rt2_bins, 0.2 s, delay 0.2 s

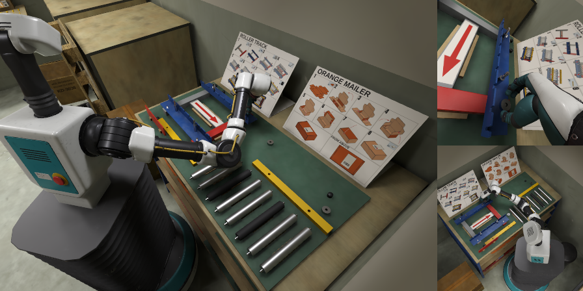R 542 -488 74, 0 -1 -100, 89 45 0, 34, tips 15 23 124, 23 70 125, 6 74 125, -10 41 64, -21 39 58. Base. Camera -329 -589 757, 66 20 -73, 22 -97 -6

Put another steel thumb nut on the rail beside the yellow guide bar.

0 126 100 145 128 128 101 163 128 128 128 128 128 128 128 128 128 128 127 128 128 128 128 128 128 128
